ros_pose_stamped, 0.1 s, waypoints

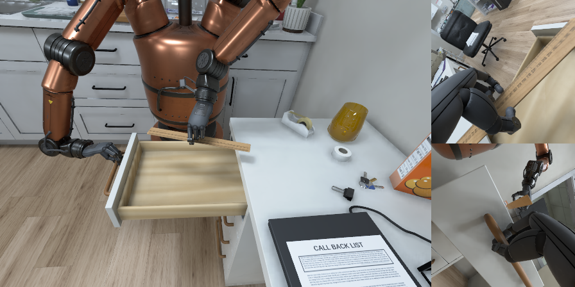R 373 -224 637, 25 69 -68, 0 70 71, 0, tips 12 35 103, 17 42 104, 2 40 105, -11 49 101. L 430 35 783, -1 -1 -100, -95 30 0, 18, tips 14 -18 91, 14 -59 92, 5 -38 53, -9 -36 47. Camera 912 29 1179, -76 11 -65, 8 99 7
right_pose: {position: {x: 0.3734, y: -0.2242, z: 0.6367}, orientation: {x: 0.048, y: 0.915, z: 0.384, w: 0.116}}
right_gripper: {position: 0.0000}
right_thumb: {thumb_x: 0.0122, thumb_y: 0.0354, thumb_z: 0.1032}
right_index: {index_x: 0.0169, index_y: 0.0417, index_z: 0.1040}
right_middle: {middle_x: 0.0019, middle_y: 0.0404, middle_z: 0.1045}
right_ring: {ring_x: -0.0108, ring_y: 0.0491, ring_z: 0.1009}
left_pose: {position: {x: 0.4300, y: 0.0351, z: 0.7831}, orientation: {x: 0.590, y: -0.807, z: 0.003, w: 0.008}}
left_gripper: {position: 0.0184}
left_thumb: {thumb_x: 0.0136, thumb_y: -0.0177, thumb_z: 0.0909}
left_index: {index_x: 0.0139, index_y: -0.0594, index_z: 0.0916}
left_middle: {middle_x: 0.0053, middle_y: -0.0380, middle_z: 0.0527}
left_ring: {ring_x: -0.0088, ring_y: -0.0360, ring_z: 0.0473}

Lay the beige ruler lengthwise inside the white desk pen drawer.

right_pose: {position: {x: 0.3744, y: -0.2245, z: 0.6392}, orientation: {x: 0.054, y: 0.916, z: 0.381, w: 0.116}}
right_gripper: {position: 0.0002}
right_thumb: {thumb_x: 0.0167, thumb_y: 0.0616, thumb_z: 0.0891}
right_index: {index_x: 0.0158, index_y: 0.0271, index_z: 0.0968}
right_middle: {middle_x: 0.0042, middle_y: 0.0329, middle_z: 0.0998}
right_ring: {ring_x: -0.0103, ring_y: 0.0455, ring_z: 0.0993}
left_pose: {position: {x: 0.4308, y: 0.0164, z: 0.7823}, orientation: {x: 0.624, y: -0.781, z: 0.007, w: 0.007}}
left_gripper: {position: 0.0034}
left_thumb: {thumb_x: 0.0136, thumb_y: -0.0236, thumb_z: 0.0886}
left_index: {index_x: 0.0149, index_y: -0.0515, index_z: 0.0886}
left_ring: {ring_x: -0.0088, ring_y: -0.0360, ring_z: 0.0472}
